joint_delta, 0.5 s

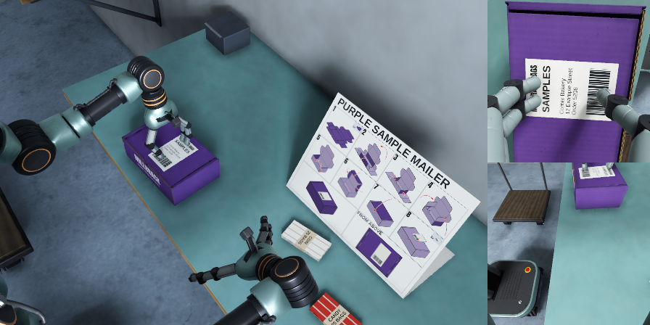R joints 22 14 78 70 -101 5, 523 -143 156, -4 83 -56, 100 6 0, 126, tips 0 -102 126, 12 101 130, -12 102 129. L joints 33 5 69 16 -99 4, 605 231 100, 7 -20 -98, -100 -6 -6, 62, tips 0 40 146, 12 -39 147, -12 -39 147. Torso joints 851. Base. Camera 198 -635 1150, 38 51 -77, 80 -60 0

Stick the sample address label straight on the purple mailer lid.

R498500503500500501500t500500500i500501499m500500500 L408516777523420542501t500500500i500500500m500501500 B500500500
